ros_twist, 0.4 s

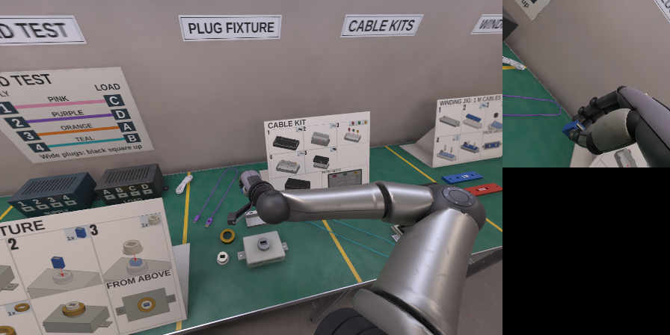R 487 -214 940, 46 -7 -88, 86 -18 47, 7, tips 13 28 104, 20 47 106, 5 49 105, -8 36 47. Base. Camera 130 -43 1357, 67 -36 -64, -48 -88 0

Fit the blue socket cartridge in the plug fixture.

twist: {linear: {x: -0.005, y: 0.001, z: 0.002}, angular: {x: 0.00, y: -0.01, z: 0.00}}
gripper: {position: 0.000}
thumb: {thumb_x: 0.000, thumb_y: 0.000, thumb_z: 0.000}
index: {index_x: 0.000, index_y: 0.000, index_z: 0.000}
middle: {middle_x: 0.000, middle_y: 0.000, middle_z: 0.000}
ring: {ring_x: 0.000, ring_y: 0.000, ring_z: 0.000}
cmd_vel: {linear: {x: -0.232, y: 0.092}, angular: {z: -0.152}}
